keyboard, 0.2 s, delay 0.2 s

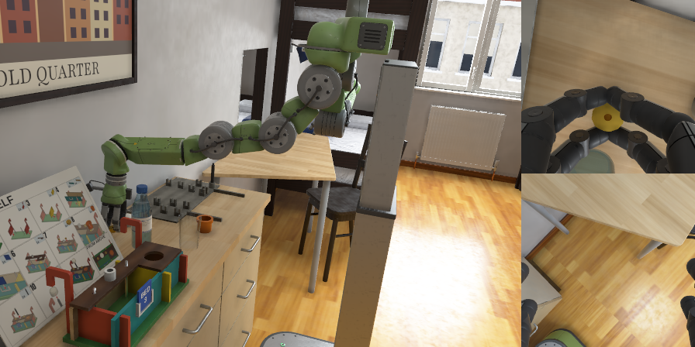R 352 461 2100, -25 90 36, 88 5 48, 126, tips 18 -74 147, 18 74 147, -18 74 147, -18 -74 147. L -404 645 1279, -7 100 0, 2 0 100, 0, tips 19 5 146, 18 -7 146, -18 -5 145, -18 7 145. Base. Camera 686, 3 32 95, 100 -9 0

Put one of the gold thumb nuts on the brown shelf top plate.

L> d2 r44 s11 q3
